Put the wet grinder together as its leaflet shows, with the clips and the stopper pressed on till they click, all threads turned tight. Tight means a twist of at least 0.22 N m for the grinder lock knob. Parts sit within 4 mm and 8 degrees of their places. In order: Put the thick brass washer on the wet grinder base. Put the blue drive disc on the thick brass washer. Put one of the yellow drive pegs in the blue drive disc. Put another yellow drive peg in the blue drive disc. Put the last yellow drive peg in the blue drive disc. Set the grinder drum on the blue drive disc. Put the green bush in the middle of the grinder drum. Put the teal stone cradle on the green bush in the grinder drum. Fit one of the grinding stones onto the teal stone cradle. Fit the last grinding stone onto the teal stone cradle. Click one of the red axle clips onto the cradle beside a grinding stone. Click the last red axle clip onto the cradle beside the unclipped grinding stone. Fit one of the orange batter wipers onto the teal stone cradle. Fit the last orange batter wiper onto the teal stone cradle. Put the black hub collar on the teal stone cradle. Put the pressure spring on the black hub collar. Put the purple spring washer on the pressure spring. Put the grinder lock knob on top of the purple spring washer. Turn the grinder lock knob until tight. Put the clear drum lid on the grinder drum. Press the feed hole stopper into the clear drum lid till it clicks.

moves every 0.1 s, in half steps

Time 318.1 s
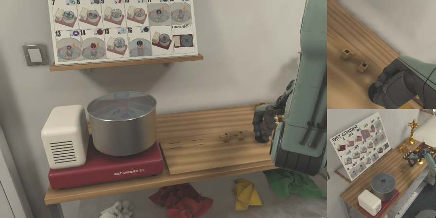C525 R596626462500600500477500597014t520536649i531568650m508570650r487548580e567570358

Rt501513497i499498498m500493498r500500497
Rt501512497r500500496
R498496499t501512497i499497498
R492476498t501512497i499495499m499494497r500500497
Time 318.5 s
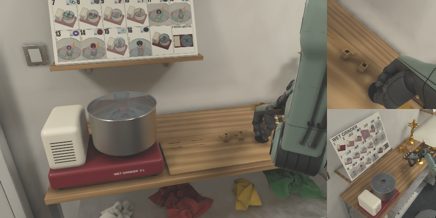C525 R596626462500600500477500597011t520539648i531569649m509568650r487548576e567570358

R481456496502498501500t500513497m499493497r500500497
R452446490503496502500t500513496i499494498r500500497
R425444485506494501500t500514496m499492497r500501497
R413446483506492501500t501516495i498493497m499491496r500501497
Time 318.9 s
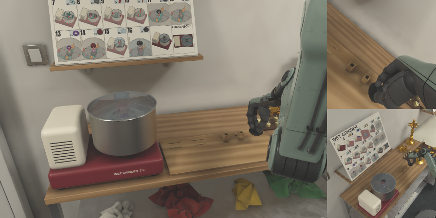C525 R586615460500600503474497597010t520540648i531569650m508568650r487549572e563572353

R408444482505492503500t501518494i498492497m499490495r500501497
R409442485504492505500r500501497
R410442486501492505500
R409440488498494503500m500491496r500501498
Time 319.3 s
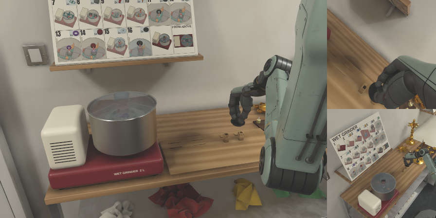C525 R566602457498600506469493595009t520540648i530569650m507567650r487550569e558574347

R410438491498494503500
R411438493498494503500
R411438493498492503500
R412436492495492504500
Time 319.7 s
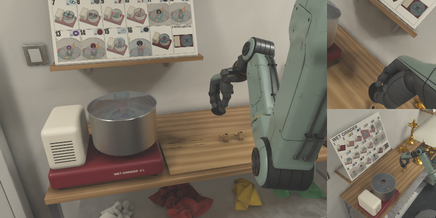C525 R546588455496600505465494593009t520540648i530569650m508568650r487551567e555573350

R412436492495494504500
R413438494496494502500
R409440492496494502500
R407440491496494502500t500517494r500501500
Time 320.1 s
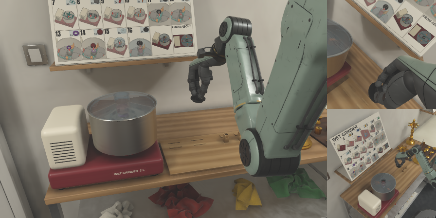C525 R526574452495600502461496592009t520540648i530569650m508568650r487551567e551571358

R407446488495494501500
R404452485495494501500
R402458481497494501500
R398464479498492499500
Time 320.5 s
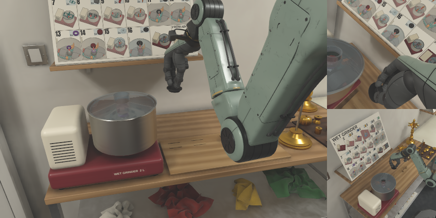C525 R504563449495600499457499590009t520540648i530569650m508568650r487552567e542568367

R398468476
R397476473501494498500
R396484471501494498500
R398492467500494496500
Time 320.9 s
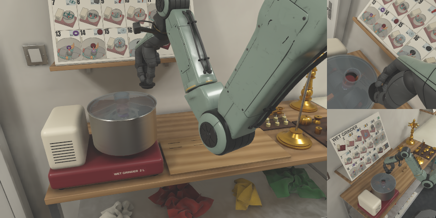C525 R481558443497600499452500588009t520540648i530569650m508568650r487552567e530565370

R403498468502494497500
R421502472502496497500
R445504479501496498500t499517495m500490495
R471502490
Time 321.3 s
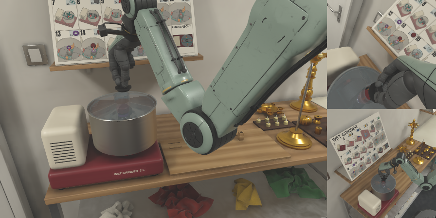C525 R464558437500600500449501586009t520540648i530569650m508568650r487552567e521563368

hold
hold
hold
hold
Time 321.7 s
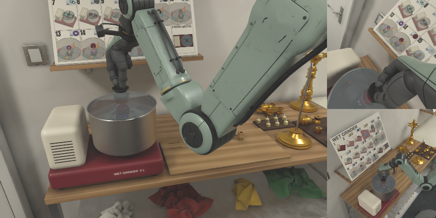C525 R463558437500600500449500586009t519540648i530569649m508568650r487552567e521563368

R499500497
R501506498501500498500
R502514501504500498500
R502520501
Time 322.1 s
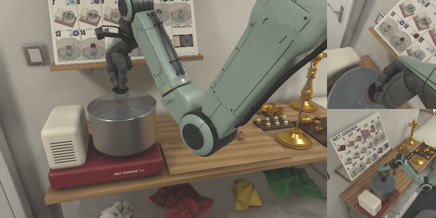C525 R463560437501600501449500586009t519540648i530569649m508568650r487552567e522563367

R500520500
R500516500
hold
hold
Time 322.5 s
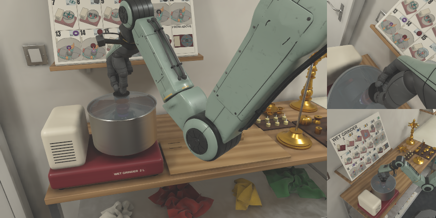C525 R463563437501600501449499586009t520540648i530569649m508568650r487552567e523564365

R500508500
R500516500
R500524500
R500530500
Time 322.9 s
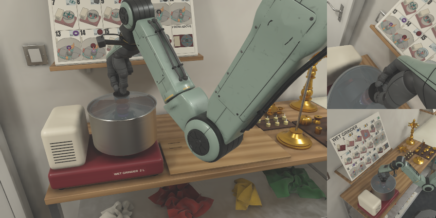C525 R463563437500600502449498586009t520540648i530568649m508568649r487552567e524565364

Rt502518494m499491496
hold
R499528502
hold
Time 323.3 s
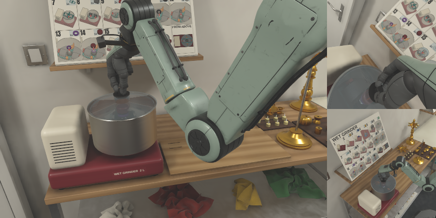C525 R463564436500600502449498586009t519540648i530569649m508568649r487552567e524565364

R499526502
R499514502
R499504502t501513496i499494498m500493497
R499500502t500504499i500498499m500498499
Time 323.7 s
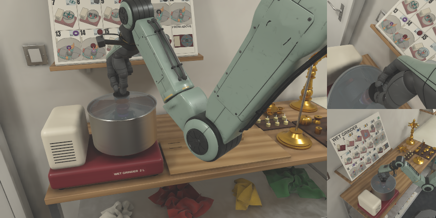C525 R463564437501600501449499586009t520540648i531569649m508568649r487552567e523565365

Rt499500500i500501500m500501500
Rt500500499
Rt500500499i500501500m500501500
R500502500t500499500i500501500m500501500
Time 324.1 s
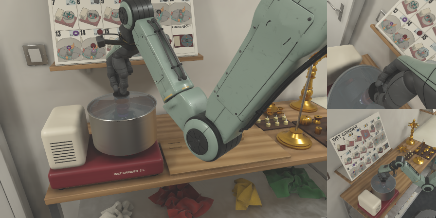C525 R463564437501600501449499586013t519538648i531570650m508569649r487552567e523565365

Rt500497500i500503500m500503500
Rt500494501i500508500m500509500r500499503
Rt500493501i500508500m500510500r500499506
Rt500493501i500505500m500506500r500499506
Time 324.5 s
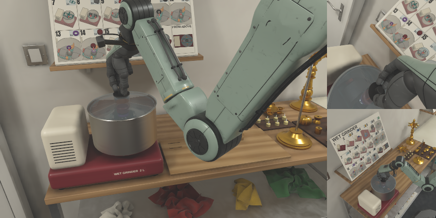C525 R463564437501600501449499586027t519532648i531578649m508579649r487551572e523565365

R500498500t500494501r500499507
R500480500t500501500r500499506
R500460500t500504500r500498505
R501450498503500502500
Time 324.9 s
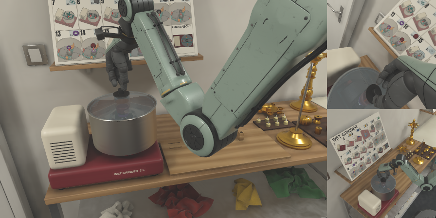C525 R463558437500600502449499586028t519532649i531578649m508579649r487549579e522563367

R501446498510500506500
R502440497517500510500
R503438495522500511500
R503450495518500509500
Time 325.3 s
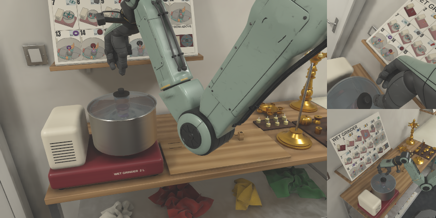C525 R463545436493599515450483585026t519533649i531578649m508579649r487548579e520562367

R499466497512500507500
R500482500
hold
R500500500500500500500
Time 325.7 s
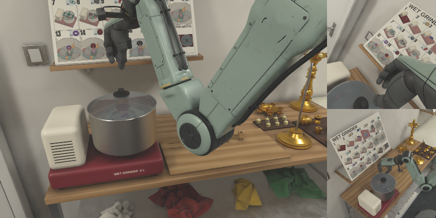C525 R463541436491598519450479584026t519533649i531578649m508579649r487548579e520562367

hold
hold
hold
R500502500
hold
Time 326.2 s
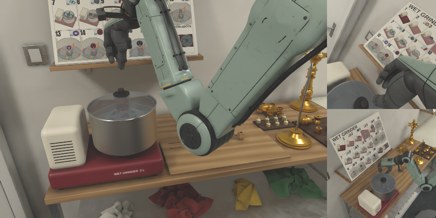C525 R463541436491598519450479584026t519533649i531578649m508579649r487548579e520563367

hold
hold
hold
hold
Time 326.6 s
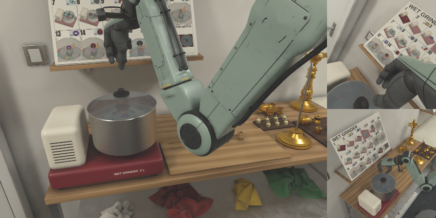C525 R463541436491598519450479584026t519533649i531578649m508579649r487548579e520563367

hold
hold
hold
hold
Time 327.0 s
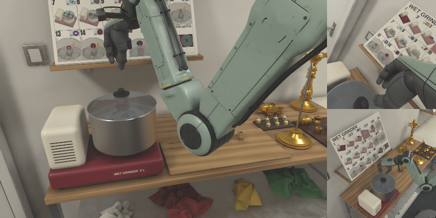C525 R463541436491598519450479584026t519533649i531578649m508579649r487548579e520563367

done
